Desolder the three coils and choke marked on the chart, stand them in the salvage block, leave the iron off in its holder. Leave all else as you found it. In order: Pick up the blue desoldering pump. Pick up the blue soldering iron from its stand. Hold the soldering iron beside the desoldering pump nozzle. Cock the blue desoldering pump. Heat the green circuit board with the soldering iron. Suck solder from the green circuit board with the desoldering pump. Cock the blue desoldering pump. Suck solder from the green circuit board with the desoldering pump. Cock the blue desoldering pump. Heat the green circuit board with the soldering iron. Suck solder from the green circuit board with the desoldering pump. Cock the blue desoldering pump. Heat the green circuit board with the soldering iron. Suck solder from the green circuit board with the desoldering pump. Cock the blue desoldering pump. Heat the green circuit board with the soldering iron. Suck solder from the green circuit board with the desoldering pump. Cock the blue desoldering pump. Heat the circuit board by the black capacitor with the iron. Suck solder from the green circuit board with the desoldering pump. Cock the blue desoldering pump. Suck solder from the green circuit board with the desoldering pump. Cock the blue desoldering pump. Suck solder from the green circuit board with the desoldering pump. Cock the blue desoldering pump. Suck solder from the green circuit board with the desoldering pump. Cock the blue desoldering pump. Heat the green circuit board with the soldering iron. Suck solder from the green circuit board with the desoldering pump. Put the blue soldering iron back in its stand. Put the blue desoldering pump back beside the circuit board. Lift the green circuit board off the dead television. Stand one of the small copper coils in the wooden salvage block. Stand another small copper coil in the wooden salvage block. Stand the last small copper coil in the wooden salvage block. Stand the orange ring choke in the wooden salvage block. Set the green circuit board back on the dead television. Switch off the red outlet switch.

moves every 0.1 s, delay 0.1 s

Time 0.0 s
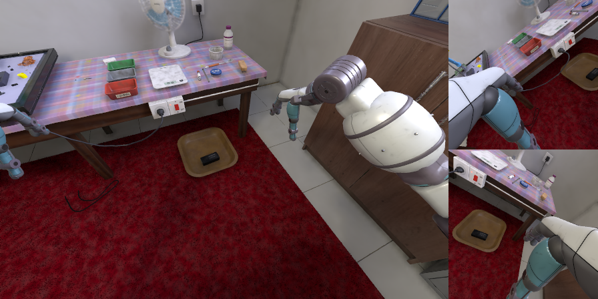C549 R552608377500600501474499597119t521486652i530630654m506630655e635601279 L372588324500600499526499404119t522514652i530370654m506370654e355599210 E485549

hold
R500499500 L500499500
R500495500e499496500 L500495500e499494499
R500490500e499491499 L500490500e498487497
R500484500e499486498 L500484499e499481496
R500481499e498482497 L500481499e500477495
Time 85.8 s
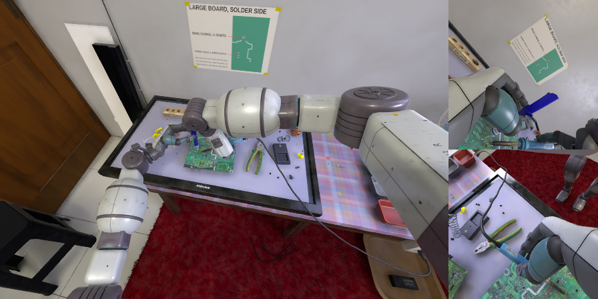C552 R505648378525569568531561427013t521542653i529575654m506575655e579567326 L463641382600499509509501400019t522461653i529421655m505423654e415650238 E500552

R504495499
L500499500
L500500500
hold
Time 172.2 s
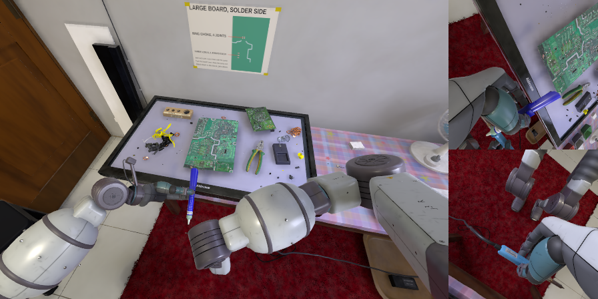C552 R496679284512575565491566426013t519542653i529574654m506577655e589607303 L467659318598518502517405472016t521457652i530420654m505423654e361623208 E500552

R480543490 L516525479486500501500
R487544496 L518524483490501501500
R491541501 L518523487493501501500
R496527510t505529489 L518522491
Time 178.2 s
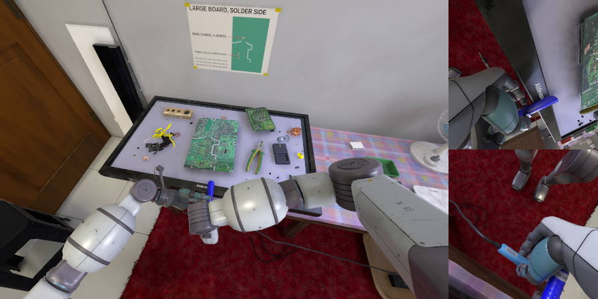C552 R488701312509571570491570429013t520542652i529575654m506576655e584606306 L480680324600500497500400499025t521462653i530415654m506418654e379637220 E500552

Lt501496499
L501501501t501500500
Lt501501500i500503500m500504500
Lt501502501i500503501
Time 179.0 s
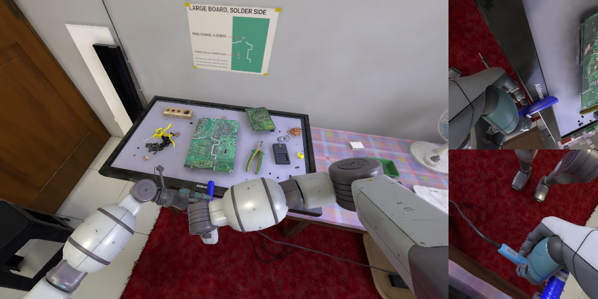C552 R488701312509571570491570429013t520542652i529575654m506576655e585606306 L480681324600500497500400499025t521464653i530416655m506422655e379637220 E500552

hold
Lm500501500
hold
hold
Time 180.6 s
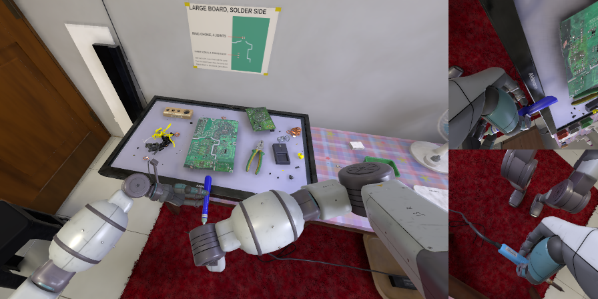C552 R496689289511575566492566426013t521542652i529575654m506576655e592606303 L477668324600501498501400497023t521462653i530417654m506421654e374633220 E500552

R530451514499497493500 L489474518520499500500
R530451514500497493500 L489475519520499500500
R529452515500497493500e518464512 L489475519520499500500
R527455518500498493500e516463511 L489475519520498500500
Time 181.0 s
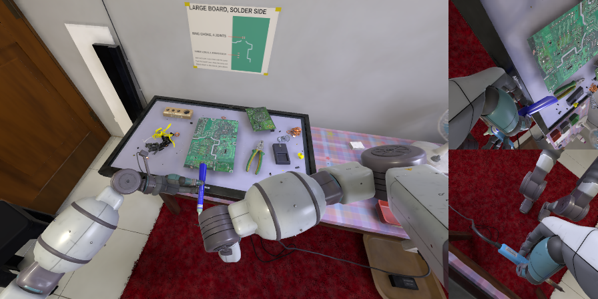C552 R510667294514574565502566425013t521542652i529575654m506576655e603589308 L472656332600502499502405468023t521462653i530417654m506421654e371631218 E500552

R522461526500498493500 L488475520520498500500
R516468534501498494500 L489476520520498500500
R509477544500498494500 L491480522520498500500
R503484552500498495500 L493483525521498500500
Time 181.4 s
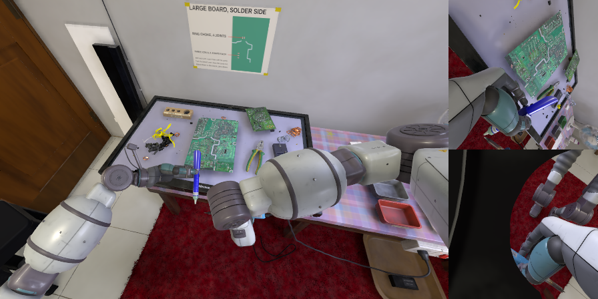C552 R518652305518573566510565425013t521542652i529575654m506576655e608576312 L468646340600503501503418443023t521462653i530417654m506421654e372632217 E500552

R499488557500499495500 L494486528521498500500
R498490558501498495500 L496489531520498500500
R498490558501498495500 L497492533520498500500
R499490557500498496500e488481512 L498493534520498500500
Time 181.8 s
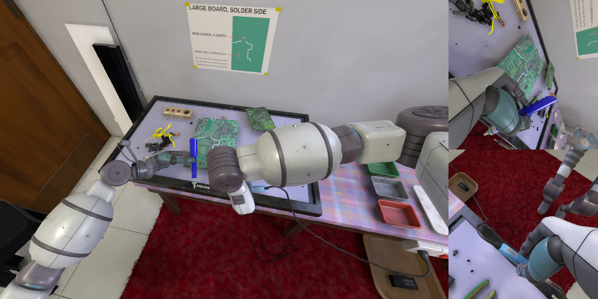C552 R518648328521572566516564425012t521542653i529575654m506576655e605569316 L466641352600503504505437422023t521462653i530417654m506421654e378636221 E500552

R499489557500498496500e487481512 L498494534520498500500
R498489558501498496500e485483512 L499495534520498500500
R498490557501498496500e483486511 L499495535520498500500
R498491557501497496500e481487511 L499495535520498500500
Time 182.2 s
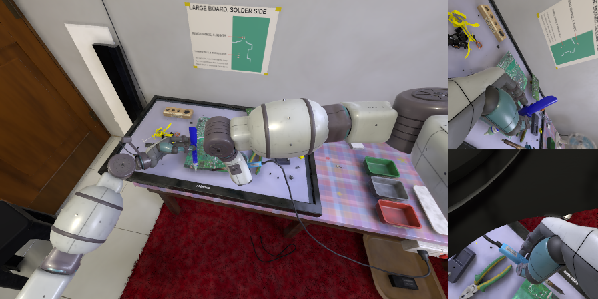C552 R518643351524571566521563425012t522542653i529575654m506575654e599562321 L465638366600502506506462408023t521462653i530417654m506421654e388641228 E500552

R495494553500497496500t502529489m500490496 L498494535521498500500
R491499548500498497500 L499496534520498500500
R485506536501499498500 L499499530518498500500
R480512525 L499503525515498500500
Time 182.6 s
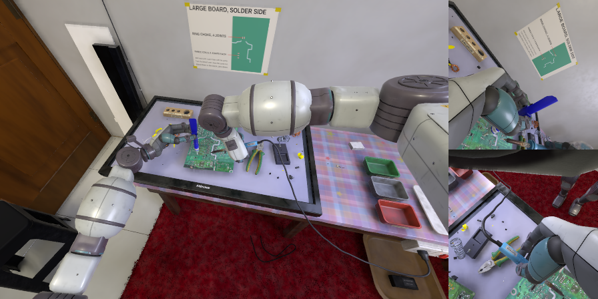C552 R515642372526571566526561425012t522542653i529575654m506575654e589560325 L464636380600500508508489401023t521462653i530417654m506421654e402646238 E500552

R477517518 L499511516509498500500
R477518515 L500517507504499500500
R484512509 L500513501
L500506499t502497499i499503499m500502499
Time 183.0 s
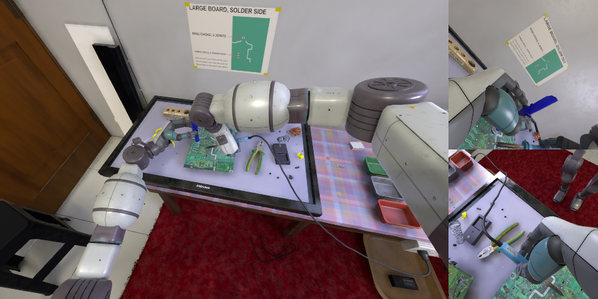C552 R507648380527570566526561425012t522542653i529575654m506575654e579565327 L464641386600499509509500400023t521462653i530417654m506421654e410648241 E500552

L500500499
hold
R500500500500499500500
hold
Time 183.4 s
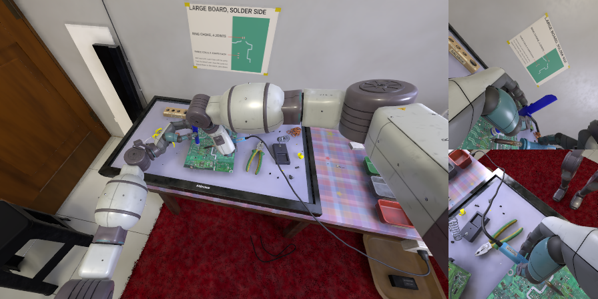C552 R506648380526570567526562426012t522542653i529575654m506575654e579565327 L464642386600500509509500400023t522463653i529417654m506422654e410648241 E500552

hold
hold
hold
L500499499t500496499i500502500
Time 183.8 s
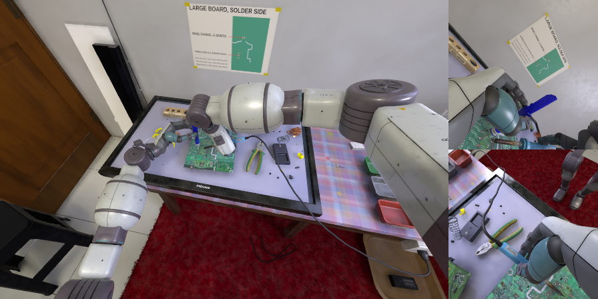C552 R506648380526570567527561426012t522542653i529575654m506575654e579565327 L464642386600500509509500400023t522463653i529417654m506422654e410648241 E500552

Rt501529489
hold
L500499500
hold
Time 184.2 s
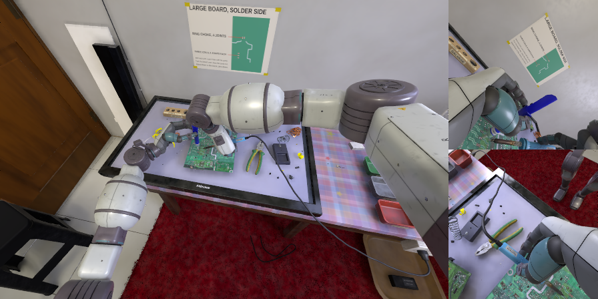C552 R506648380526570567527561426012t521542653i529575654m506575655e579565327 L464642385600500509509500400022t522462653i529417654m506422654e410648241 E500552

hold
R495503504
R491506508500499501500 L501501500501500499500t499497500m500500501
R491507507
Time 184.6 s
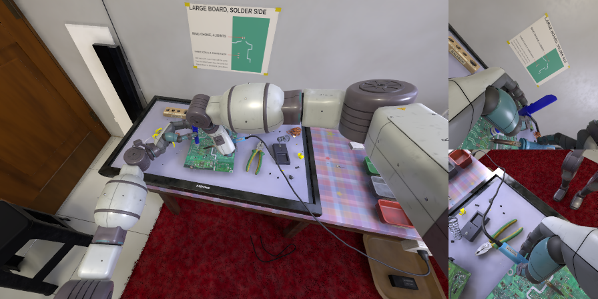C552 R505649381526570567527561426012t521542653i529575654m506575655e577565328 L464641385600500509509500400023t522462653i529417654m506422654e410648241 E500552

R496505503500499500500 L501502501501500499500
R498503500 L501501500502500499500
R499502500t500529488 L502501500t501496499i500503500m500502499
R499502500 L501501500501500499500
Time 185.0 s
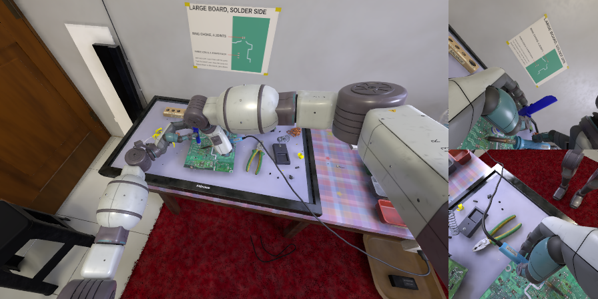C552 R503651382525570567527561426012t521542653i529575654m506575655e575566328 L465642385600498509509503400023t520462653i529417654m506421655e412649241 E500552

R500501499 L501501501501500499500
hold
hold
hold
